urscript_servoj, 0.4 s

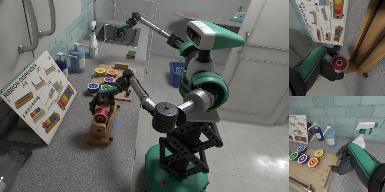R joints 67 73 -36 75 110 -74 10, 553 -412 1114, -1 64 -77, 100 1 0, 22, tips 15 21 125, 15 73 125, 6 43 74, -10 40 66, -21 39 60. L joints 100 51 -94 116 31 -107 36, 523 297 1036, 0 81 -59, -100 0 0, 62, tips 15 -9 124, 24 -87 125, 6 -86 125, -10 -43 56, -22 -42 51. Torso joints 249. Base. Camera 366 1059 1725, -3 -81 -59, -99 -5 13
servoj([1.1780, 1.2671, -0.6269, 1.3040, 1.9278, -1.2915, 0.1809]) # right
rq_move(196) # right
set_thumb([0.015, 0.021, 0.125]) # right
set_index([0.015, 0.073, 0.125]) # right
set_middle([0.006, 0.043, 0.074]) # right
set_ring([-0.010, 0.040, 0.066]) # right
set_little([-0.021, 0.039, 0.060]) # right
servoj([1.7370, 0.8970, -1.6357, 2.0181, 0.5451, -1.8761, 0.6263]) # left
rq_move(91) # left
set_thumb([0.015, -0.009, 0.124]) # left
set_index([0.024, -0.087, 0.125]) # left
set_middle([0.006, -0.086, 0.125]) # left
set_ring([-0.010, -0.043, 0.056]) # left
set_little([-0.022, -0.042, 0.051]) # left
set_torso([0.249])
set_base([0.000, 0.000, 0.0000])

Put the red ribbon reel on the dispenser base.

rq_move(195) # right
set_thumb([0.015, 0.020, 0.124]) # right
set_index([0.015, 0.072, 0.125]) # right
servoj([1.6753, 0.9174, -1.6789, 2.0171, 0.4684, -1.8410, 0.6661]) # left
rq_move(129) # left
set_thumb([0.017, -0.034, 0.121]) # left
set_index([0.023, -0.075, 0.125]) # left
set_middle([0.006, -0.075, 0.124]) # left
set_ring([-0.010, -0.044, 0.055]) # left
set_little([-0.021, -0.041, 0.051]) # left
set_base([0.000, 0.000, -0.0002])
